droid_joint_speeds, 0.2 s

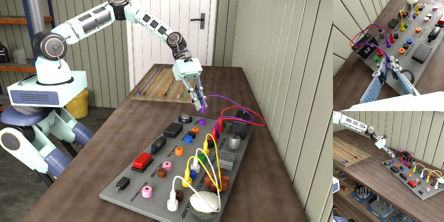R joints -49 65 -68 99 29 26 49, 644 -136 88, 36 -65 -67, -87 -49 0, 10. Torso joints 267. Base. Camera 600 -1015 446, -8 91 -40, 100 9 0

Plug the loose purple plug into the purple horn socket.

[0.01, 0.04, 0.02, 0.00, 0.02, -0.04, 0.02, 1.00, 0.000, 0.000, 0.000, 0.00]
